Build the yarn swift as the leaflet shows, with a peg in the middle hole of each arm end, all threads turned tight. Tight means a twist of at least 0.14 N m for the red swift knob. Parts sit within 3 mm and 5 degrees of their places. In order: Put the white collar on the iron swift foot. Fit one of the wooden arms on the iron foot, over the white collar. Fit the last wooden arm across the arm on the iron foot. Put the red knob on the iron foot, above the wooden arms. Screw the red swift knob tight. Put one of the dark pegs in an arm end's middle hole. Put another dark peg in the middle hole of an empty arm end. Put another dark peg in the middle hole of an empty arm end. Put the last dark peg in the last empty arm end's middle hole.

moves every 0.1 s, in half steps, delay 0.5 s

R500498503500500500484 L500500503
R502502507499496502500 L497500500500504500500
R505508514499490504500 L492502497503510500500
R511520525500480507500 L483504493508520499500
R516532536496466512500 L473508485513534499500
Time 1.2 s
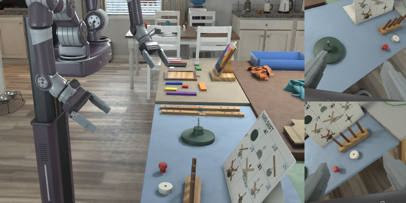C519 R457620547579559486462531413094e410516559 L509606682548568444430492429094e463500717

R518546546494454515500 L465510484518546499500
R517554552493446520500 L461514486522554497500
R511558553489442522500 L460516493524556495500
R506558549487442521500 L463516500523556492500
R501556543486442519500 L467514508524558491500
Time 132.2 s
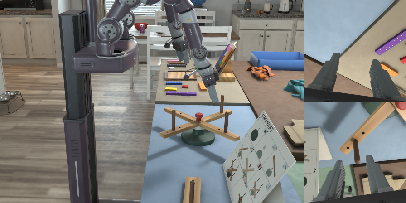C519 R567636634532595499504500600038e517519633 L546623773527595514456500590055e506504753

R456530388499532502500
R457530386499532502500
R457532389499530502500
R457532389498530499500
R457530389498530499500
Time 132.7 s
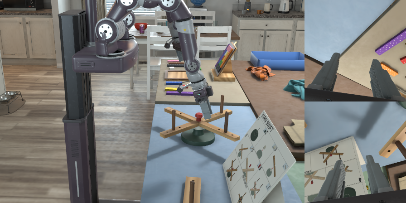C519 R557645606531595491530499595038e516524616 L546623773527595514456500590055e506504753

R456530388500530500500
R454530390499528502500
R454530390499528502500
R454530390497528500500
R454528390498526499500e458552452 Le500500500
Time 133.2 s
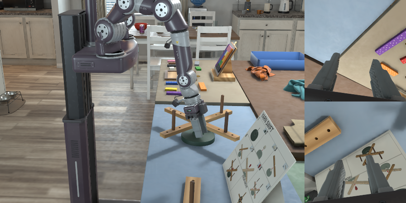C519 R547653578527595484554499584038e511533598 L546623773527595514456500590055e506504753

R455528395500522500500e463548453
R459524408500518500500e468546456 Le500502500
R468516429498514499500
R479510455498510499500
R488504479
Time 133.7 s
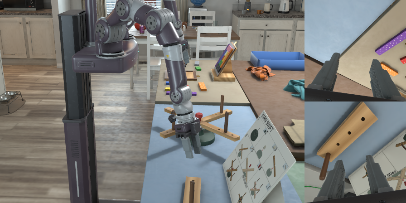C519 R536662551521595478573500568038e503544584 L546623773527595514456500590055e506504753

hold
hold
R497498500
R498500499
R503512492
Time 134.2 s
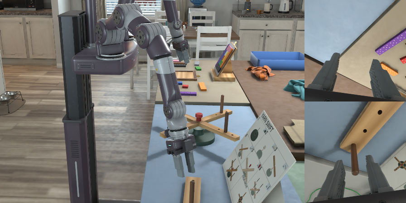C519 R529667533518595476582499558038e498552576 L546623773527595514456499590055e506504753

R508526489
R514542481
R519550474
R519552474
R515544476
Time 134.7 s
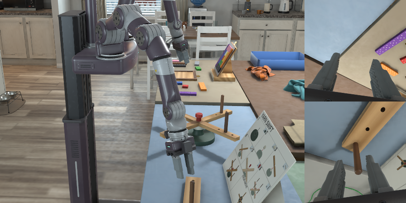C519 R529667532518595475582500558038e498553576 L546623773527595514456499590055e506504753

R510530483
R504518491
R502508497
hold
hold
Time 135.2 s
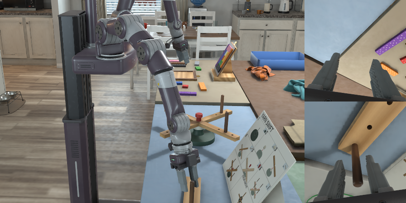C519 R534679526518595476582500558038e499570575 L546623773527595514456499590055e506504753

R499496502500500500462
hold
hold
hold
hold
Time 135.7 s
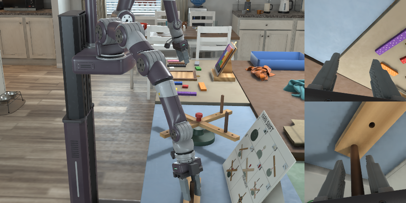C519 R535683524518595475582499558038e498575576 L546623773527595514456499590055e506504753

hold
hold
hold
R500496503
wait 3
R498482503500500500509
R498464506
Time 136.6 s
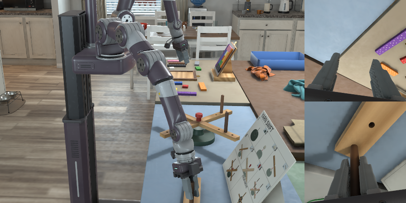C519 R535683524518595475582499558018e498575576 L546623773527595514456499590055e506504753

R500444517500498500500
R504434535500496500509
R510440564500490500500
R516456593502484501500
R518468607502482501500
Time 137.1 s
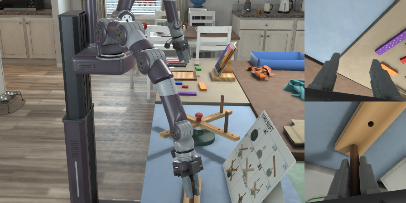C519 R535680525518595475582500558019e499571575 L546623773527595514456499590055e506504753

R518474610502480501500
R520478611500478500500e534452542 Le498500499
R522482613500478500500e537458544 Le497500498
R523482614503476500500e536464549 Le497500498
R521484617503474500500
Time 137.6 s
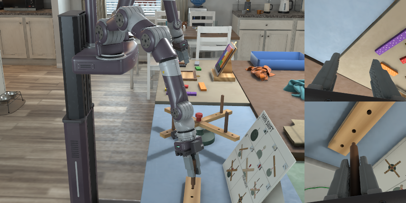C519 R538667542520595477576500566019e504551581 L546623773527595514456499590055e506504753

R519484616500474500500
R516484616500472500500
R514484617502470501500
R510484614503470500500
R506484614503470500500
